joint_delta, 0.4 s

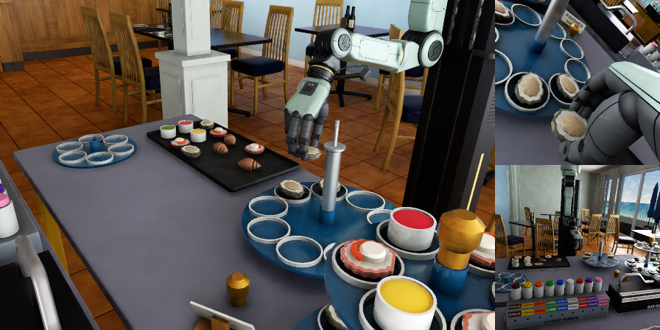R joints -15 -7 110 13 -68 -22, 485 173 120, 1 -1 -100, 81 59 0, 45, tips 20 23 149, 30 88 150, 8 87 150, -13 51 68. Torso joints 826. Base. Camera 903 1034 517, -27 -86 -43, -96 29 1

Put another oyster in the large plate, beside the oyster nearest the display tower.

R365517477478515546485t500510498i499494499m500495499r500500500 B500500500
